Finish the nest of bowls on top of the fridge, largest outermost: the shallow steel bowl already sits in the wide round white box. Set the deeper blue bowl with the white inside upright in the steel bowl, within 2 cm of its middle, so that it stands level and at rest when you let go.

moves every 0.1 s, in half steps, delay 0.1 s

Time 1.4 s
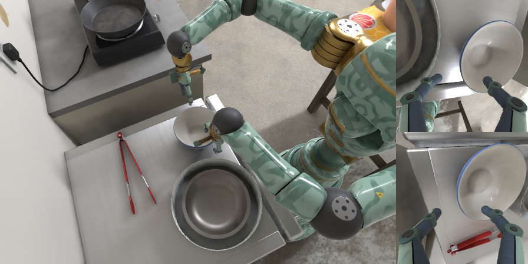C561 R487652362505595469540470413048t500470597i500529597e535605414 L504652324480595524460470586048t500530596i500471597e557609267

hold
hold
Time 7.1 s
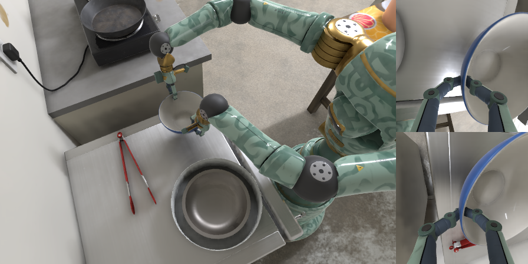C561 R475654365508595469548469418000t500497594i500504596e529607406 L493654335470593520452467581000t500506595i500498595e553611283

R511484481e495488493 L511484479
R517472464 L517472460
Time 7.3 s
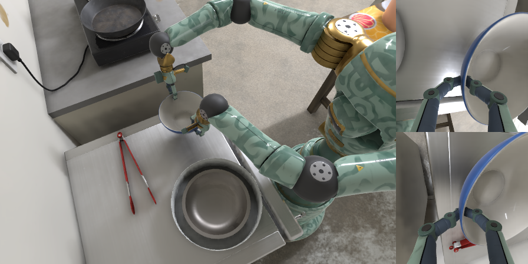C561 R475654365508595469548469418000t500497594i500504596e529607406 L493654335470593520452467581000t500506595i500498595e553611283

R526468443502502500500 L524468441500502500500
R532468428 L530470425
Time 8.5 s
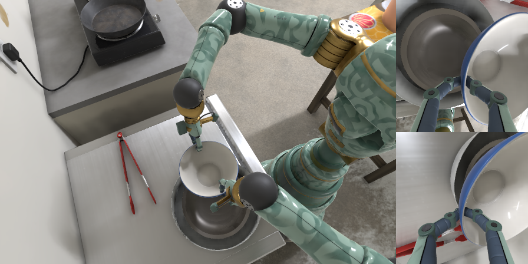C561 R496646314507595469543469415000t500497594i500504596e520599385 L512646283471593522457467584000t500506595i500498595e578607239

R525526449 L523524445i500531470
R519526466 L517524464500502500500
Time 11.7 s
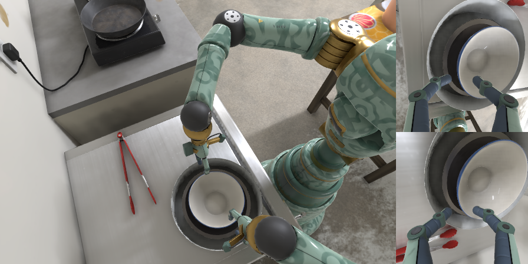C561 R498645305505595469543469415024t500483596i500517597e519597378 L518646267471593523458467585024t500518596i500483596e589608232

R499464508 L505462495
hold
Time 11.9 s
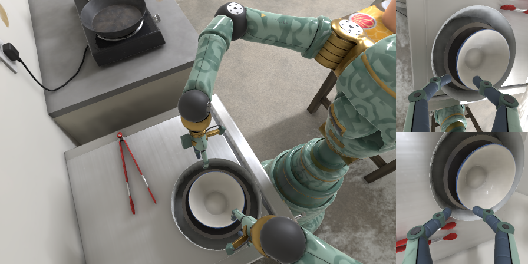C561 R498641306505595469543470415024t500482596i500517597e519596378 L518641266471593523458467585024t500518596i500483596e589607232

R502498500
hold
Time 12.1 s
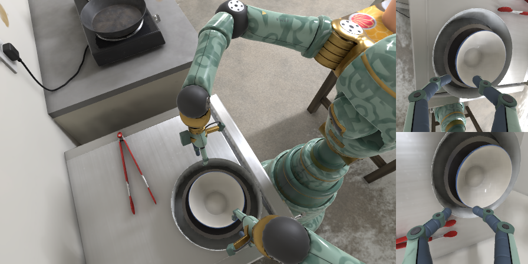C561 R498639306506595469543469415024t500482596i500517597e519596378 L518639266471593523458467585024t500518597i500483596e589606232

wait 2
R501500504 L502500502
hold
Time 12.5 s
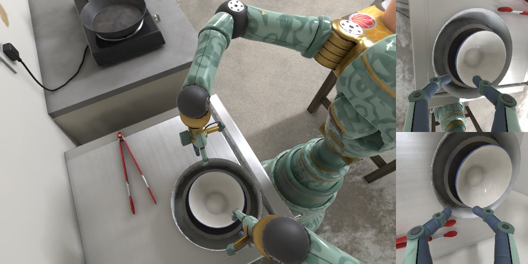C561 R498639306506595469543469415024t500482596i500517597e519596378 L518639266471593523458467585024t500518597i500483596e589606232

hold
L502498502
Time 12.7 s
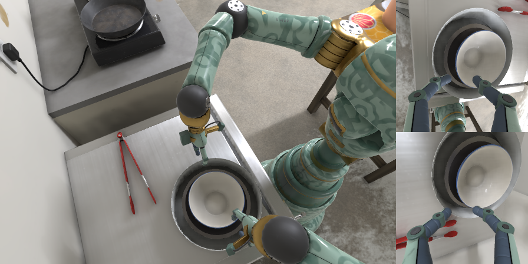C561 R498639306506595469543469415024t500482596i500517597e519596379 L518640266471593523458467585024t500518597i500483596e589606232

hold
hold
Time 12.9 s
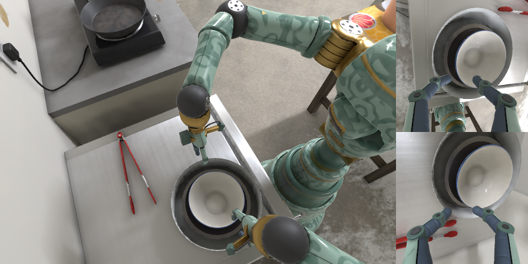C561 R498639306506595469543469415024t500482596i500517597e519596379 L518640266471593523458467585024t500518597i500483596e589606232

hold
hold
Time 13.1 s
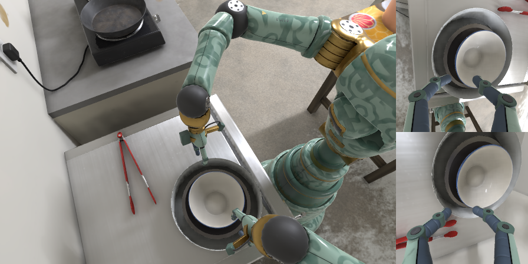C561 R498639306506595469543469415024t500482596i500517597e519596379 L518639266471593523458467585024t500518597i500483596e589606232

hold
hold
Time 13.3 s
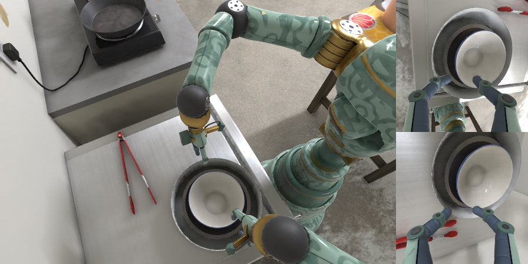C561 R498639306506595469543469415024t500482596i500517597e519596379 L518639266471593523458467585024t500518597i500483596e589606232

done
